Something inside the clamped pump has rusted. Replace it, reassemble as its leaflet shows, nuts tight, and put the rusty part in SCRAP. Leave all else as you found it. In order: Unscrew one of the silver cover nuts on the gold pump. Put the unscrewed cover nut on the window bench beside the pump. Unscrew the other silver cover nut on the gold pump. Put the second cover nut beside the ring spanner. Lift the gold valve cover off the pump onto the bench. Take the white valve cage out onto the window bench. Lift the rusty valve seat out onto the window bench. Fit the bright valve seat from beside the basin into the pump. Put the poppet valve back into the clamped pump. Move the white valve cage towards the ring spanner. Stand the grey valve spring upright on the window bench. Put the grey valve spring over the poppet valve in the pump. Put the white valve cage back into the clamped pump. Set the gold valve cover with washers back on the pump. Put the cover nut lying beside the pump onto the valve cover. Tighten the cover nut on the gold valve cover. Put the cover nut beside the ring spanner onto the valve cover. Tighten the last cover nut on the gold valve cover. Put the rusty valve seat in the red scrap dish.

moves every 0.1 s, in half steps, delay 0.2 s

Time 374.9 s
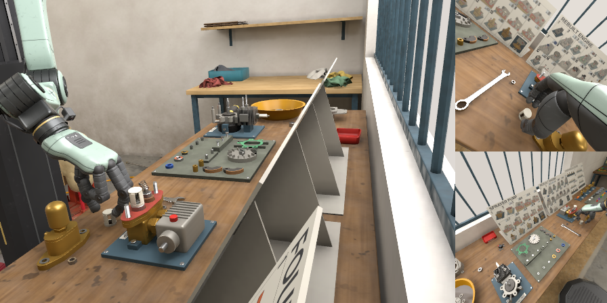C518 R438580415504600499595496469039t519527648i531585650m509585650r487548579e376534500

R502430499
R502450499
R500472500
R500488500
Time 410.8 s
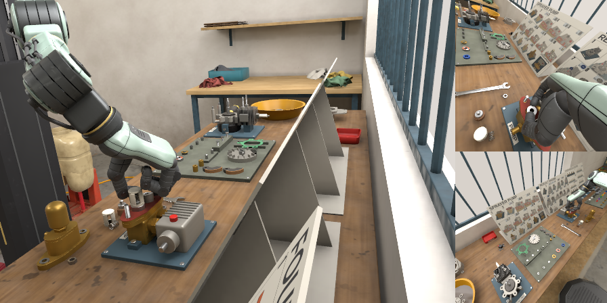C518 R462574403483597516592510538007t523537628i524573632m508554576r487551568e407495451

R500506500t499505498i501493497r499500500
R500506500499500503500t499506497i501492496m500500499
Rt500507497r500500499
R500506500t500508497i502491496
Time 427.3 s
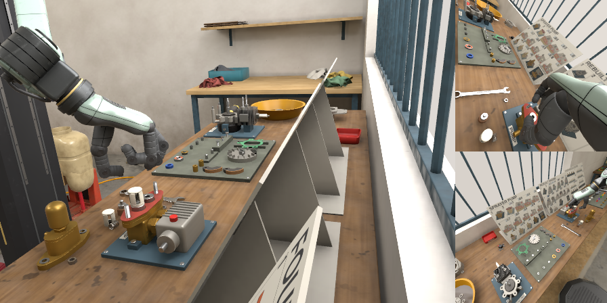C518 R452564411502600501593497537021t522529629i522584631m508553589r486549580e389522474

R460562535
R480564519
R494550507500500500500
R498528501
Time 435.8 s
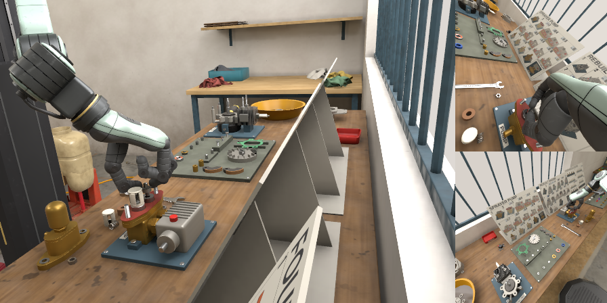C518 R463571403502600501593498537004t522537629i525568631m508553580r486550571e397512464

R503502501
hold
hold
R500500500
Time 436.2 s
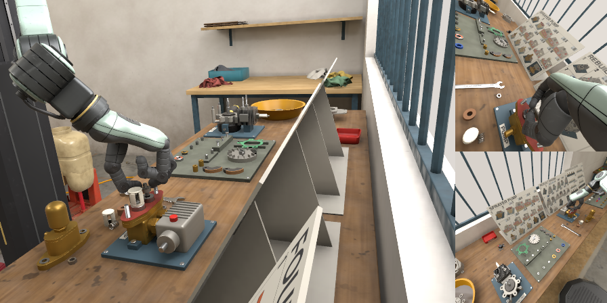C518 R463571403502600501593498537004t522537629i525568631m508553580r486550571e397512464

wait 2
R500502500
R500506500
R500506500
R500506500t501504499r500500501
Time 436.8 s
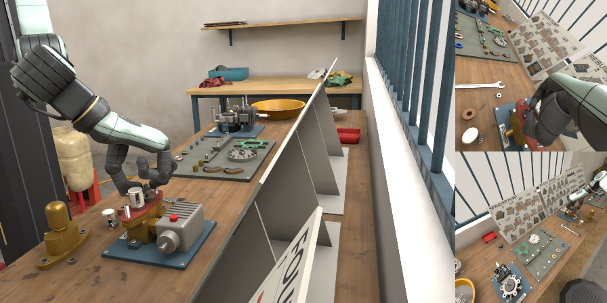C518 R463572403502600501593498537004t522537629i525568631m508553580r486550571e397512464

hold
R500502500
hold
hold
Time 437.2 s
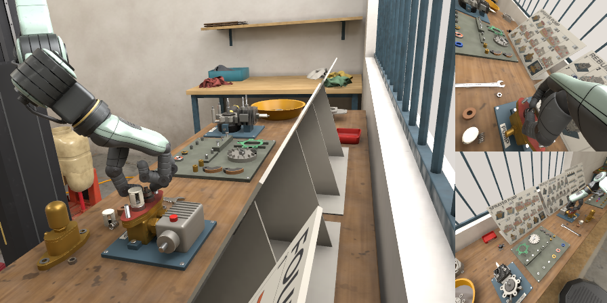C518 R463573403502600501593498537004t523537630i525568631m508553580r486550572e397512463

R500500500
hold
Rt501503499i500498499
Rt500501500i500499500
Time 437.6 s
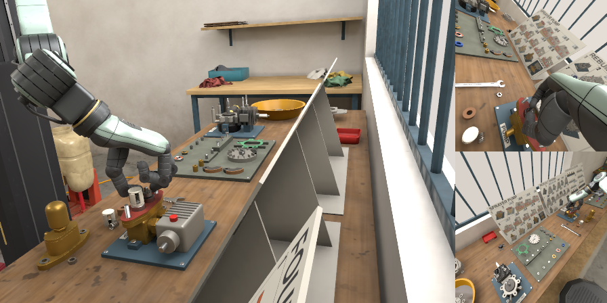C518 R463573403502600501593498537004t523537630i525568631m508553580r486550572e397512463

Rt500499500i500501500
hold
Rt500498500
Rt500497500i499506500m500500504r500499503
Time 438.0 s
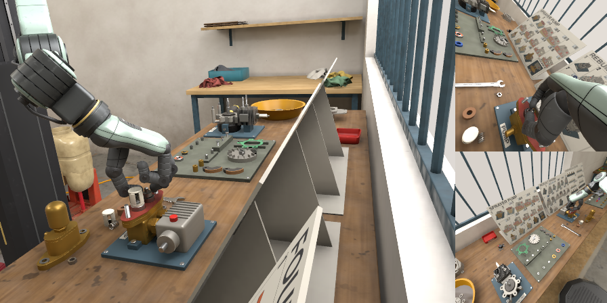C518 R463573403502600501593498537004t523537630i525569631m508553580r486550572e397512463

Rt500494501i499510500m500500506r500499505
Rt499492500i498512500m500500507r500499506
Rt500492501i499509500m500500505
Rt500497499r500500503
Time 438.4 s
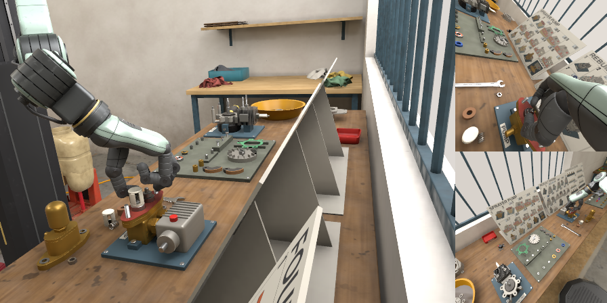C518 R463573403502600501593498537015t523531630i524578631m508552586r487549577e397512463

Rt500501499
Rm500500501
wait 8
R500498500
R500488500
R498476501
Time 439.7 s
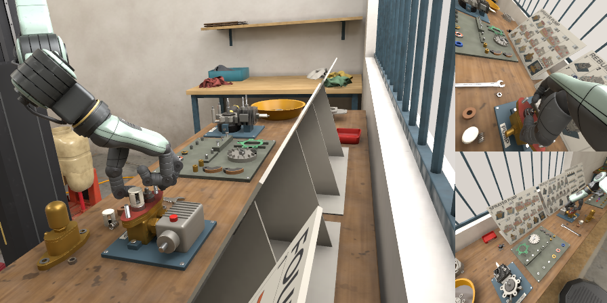C518 R463573403502600501593498537019t522529629i523583631m508552589r486549580e397512463

R496468502
R491468504
R471482508500504500500
R449500513502510499500
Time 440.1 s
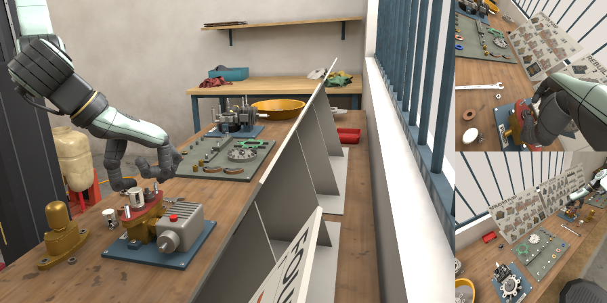C518 R462567403502600500593498537019t522529629i523583631m508552589r486549580e397513464

R426514521502514499500
R412524523500516500500
R416540523501516502500
R430552519501514502500
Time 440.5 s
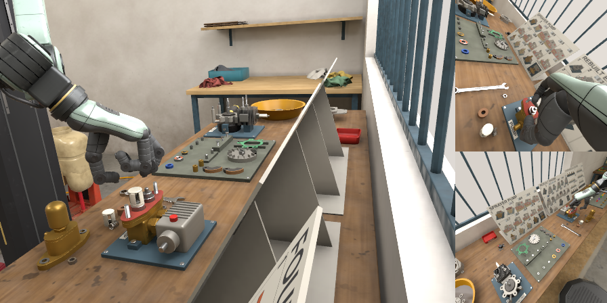C518 R450568407503600500596497529019t522529629i523583631m508552589r486549580e387522473

R457552512501508502500
R482542503
R494524502
hold
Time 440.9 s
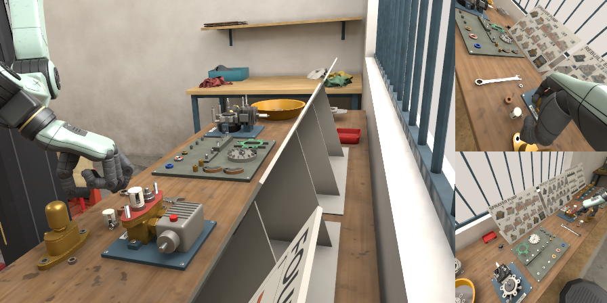C518 R437578410503600500598497521019t522529629i523583631m508552589r486549580e381526480

hold
hold
hold
hold
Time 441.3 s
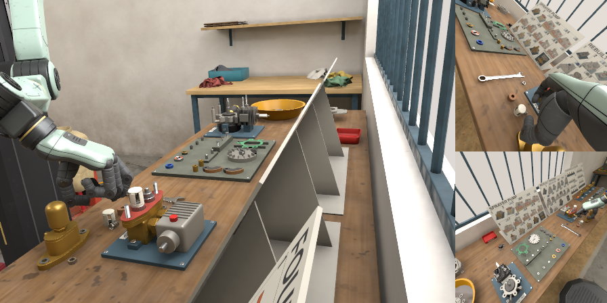C518 R436580410502600500598498521019t522529629i523583631m508552589r486549580e381526480

R506514508500502500500
R510528518
R510532518
R507530512499500498500
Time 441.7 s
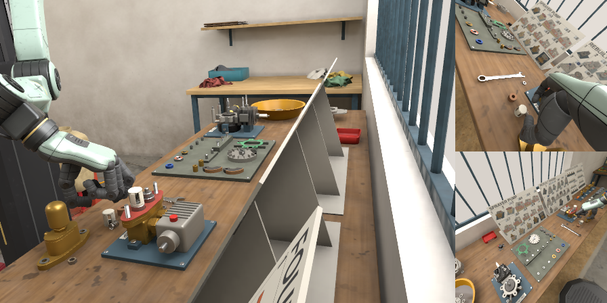C518 R438583412502600500598498520019t522529629i523583631m508552589r486549580e381527482

R503528507
R501522502
R500512500
hold
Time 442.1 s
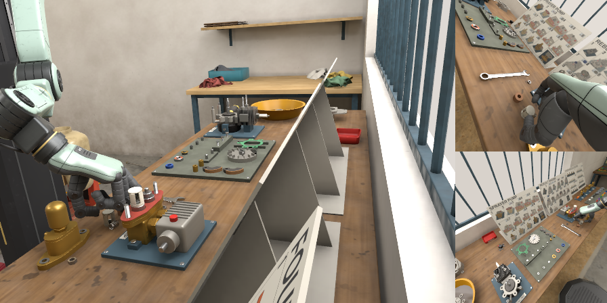C518 R439589414503600500598497520019t522529629i523583631m508552589r486549580e381528483

hold
Rt500501500i500498500
R500500500t500505500i500494500
hold
Ri501494500
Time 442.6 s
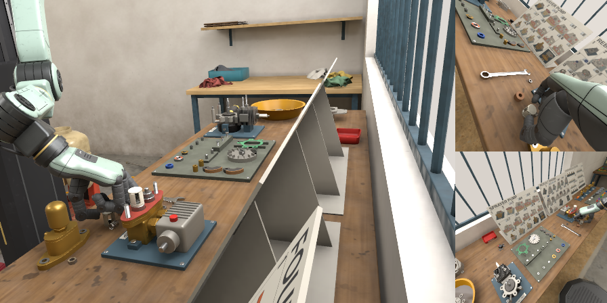C518 R439589414503600500598497520017t522531629i523581631m508552589r486549580e381528484

Rt500502500i501494500
Ri501494500
Rt500499499i500499499
Rt500501498i500498498m500500499r500500499
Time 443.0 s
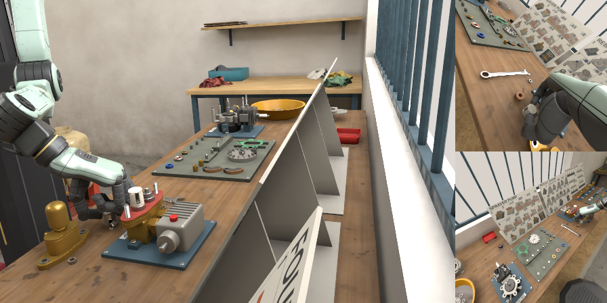C518 R439589414503600500598497520010t522534629i524574631m508552589r486549580e381528484

Rt501504498i501497498m500500496r500500496
hold
Ri500495498m500500496r500500496
Ri500495498m500500496r500500497
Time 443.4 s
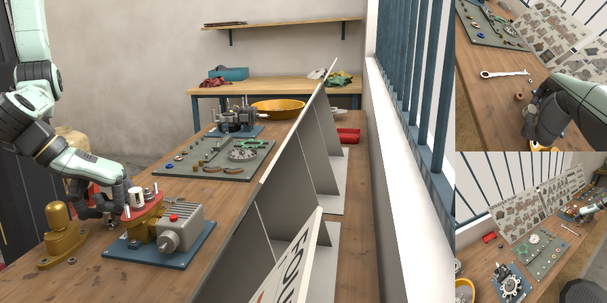C518 R439590414503600500598497520009t523535628i524574630m508552586r487549576e381528484

Rt500503499m500500496r500500497
Rt499503499m500500496r500501497
hold
Rm500500496r500501497
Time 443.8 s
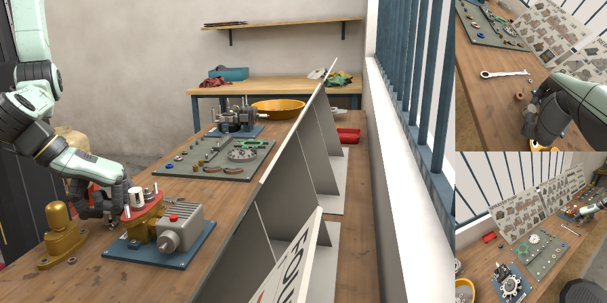C518 R439589414503600500598497520008t523536629i524574630m508552581r486549573e381528484

hold
Rm500501497r500501497
hold
hold
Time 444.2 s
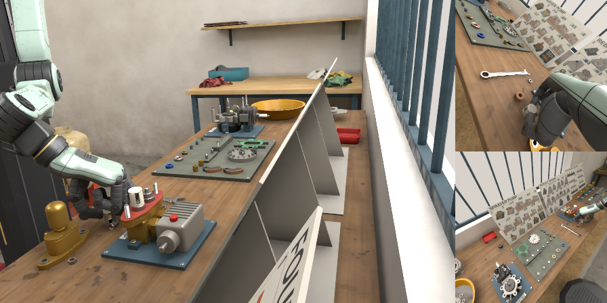C518 R439589414503600500598497520008t522536629i524574630m508553577r486550569e381528484

R500498500
R500492500
R500484500
R500478500
R499476503
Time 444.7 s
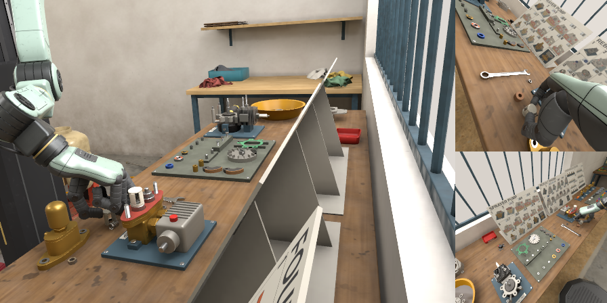C518 R439588414503600500598497520009t522536629i524574630m508553576r486551568e381528484

R492482512
R483490527
R472494545
R466498556
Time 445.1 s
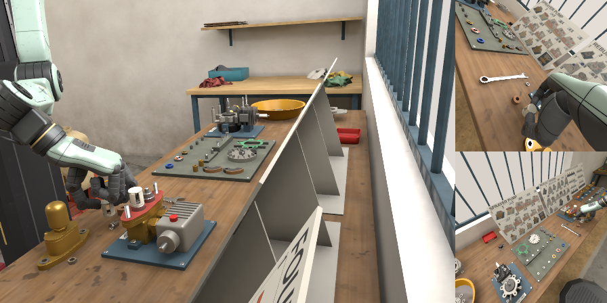C518 R437584415503600500598497520009t522536629i524574630m508553576r486551568e380529487

R467504554
R474506542
R486512523
R495516509503500501500
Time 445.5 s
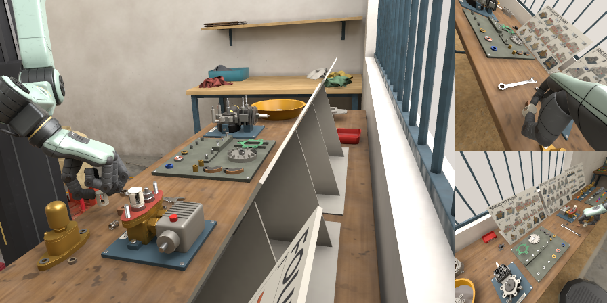C518 R430584426503600499598497520009t522536629i524574630m508553576r486551568e375533498

R499518503
R500518500
R500516500
R500514500
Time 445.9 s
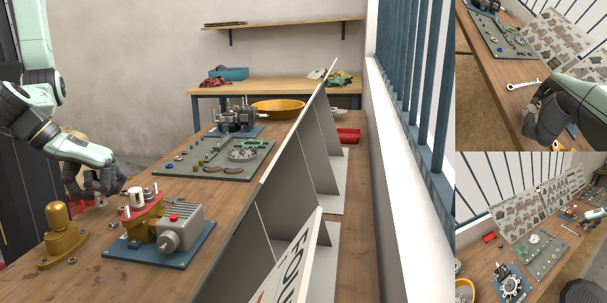C518 R429587429503600501598497520009t522536629i524574630m508553576r486551568e375534499

R500508500
hold
hold
Rt500502499i501496499r500501499
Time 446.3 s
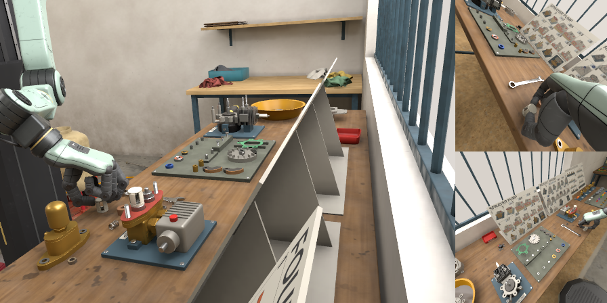C518 R429590429503600501598497520009t522536629i524574630m508553576r486551568e375534499

Rt500501500i500499500r500501500
Rt500499500i500501500r500499500
Rr500499501
hold
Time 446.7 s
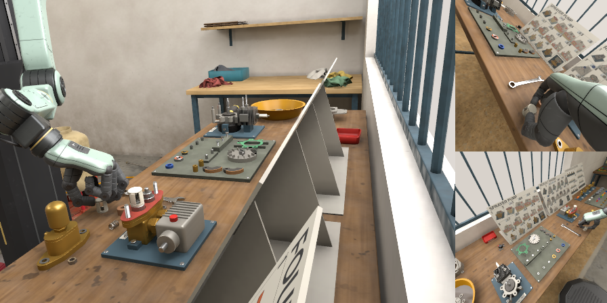C518 R429590429503600501598497520009t522536629i524575631m508553576r486552568e375534499

Rt500499500i500501500
Rt500496500i499503499
Rt500493500i499508499m500499504r500499503
Rt500495500i499506500m500500507r500499506
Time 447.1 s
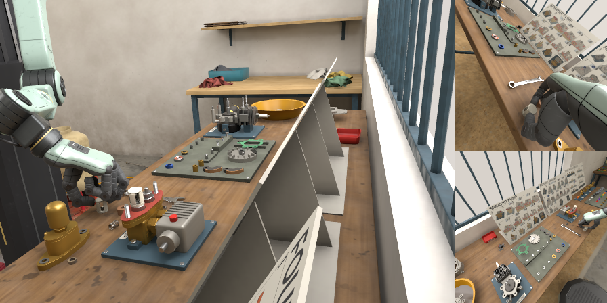C518 R429590429503600501598497520012t522534629i524576631m508553576r486551568e375534499

Rt500499500m500500507r500499507
Rm500500507r500499507
Rm500499506r500499505
Rt500501500
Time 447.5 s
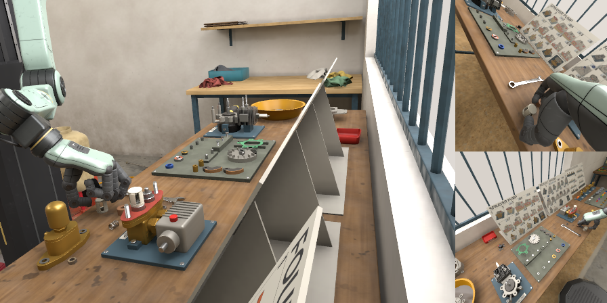C518 R429590429503600501598497520020t522529629i523583631m508553584r487549575e375534499

Rm500500502
Rr500500501
hold
R500498500m500500501
R500482500
R500466500
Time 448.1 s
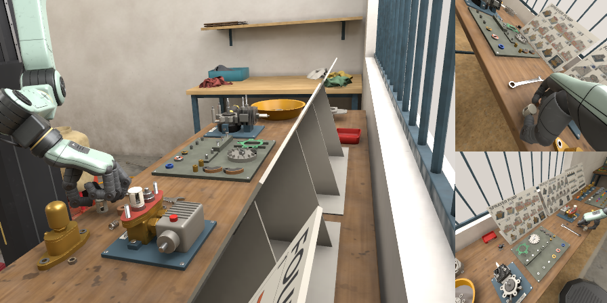C518 R429590429503600501598497520018t522530629i523583631m508552589r487548580e375534499

R503464497494506501500
R507470491487512501500
R512484486481516502500
R514494481475520502500
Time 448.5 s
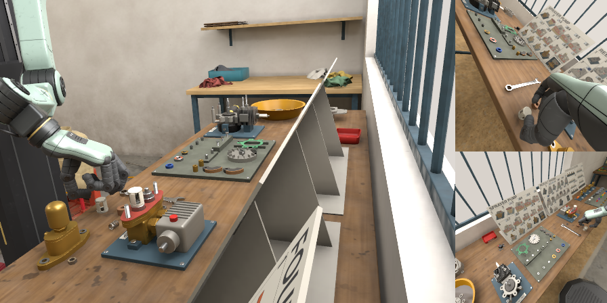C518 R430583428502600497599498517018t522530629i523583631m508552590r487548580e374534502

R514500481473520503500
R515502480473520503500
R515502478473522503500
R515502478473522503500
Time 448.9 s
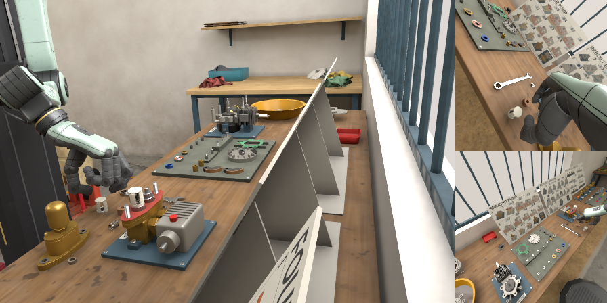C518 R432582423498598479600502502018t522530629i523583631m508552590r487548580e373536510

R515502480472522501500
R515502480472522501500
R515502480473522503500
R516502478473522503500
